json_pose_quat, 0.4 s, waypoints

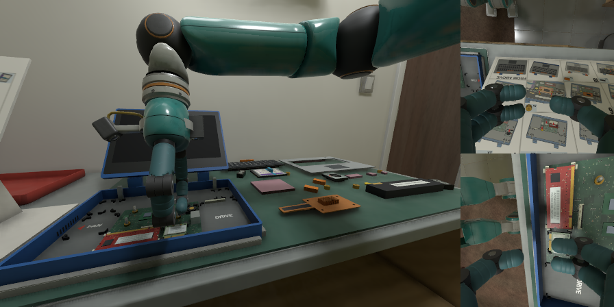R 373 4 50, -30 0 -95, 95 0 -30, 28, tips 0 -23 130, 12 23 131, -12 22 131. L 371 342 248, 0 1 -100, 1 100 1, 24, tips 0 22 129, 12 -20 131, -12 -20 130. Base. Camera 188 -24 164, 95 -25 -18, -25 -97 0
{"right": {"position": [0.373, 0.004, 0.050], "rotation": [0.109, -0.700, -0.697, 0.108], "gripper": 0.028, "thumb": [0.000, -0.023, 0.130], "index": [0.012, 0.023, 0.131], "middle": [-0.012, 0.022, 0.131]}, "left": {"position": [0.371, 0.342, 0.248], "rotation": [0.000, -0.003, -1.000, -0.004], "gripper": 0.024, "thumb": [0.000, 0.022, 0.129], "index": [0.012, -0.020, 0.131], "middle": [-0.012, -0.020, 0.130]}, "base": [0.000, 0.000, 0.000]}

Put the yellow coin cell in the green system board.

{"right": {"position": [0.396, -0.107, 0.133], "rotation": [0.073, -0.814, -0.569, 0.097]}, "left": {"middle": [-0.012, -0.020, 0.131]}}
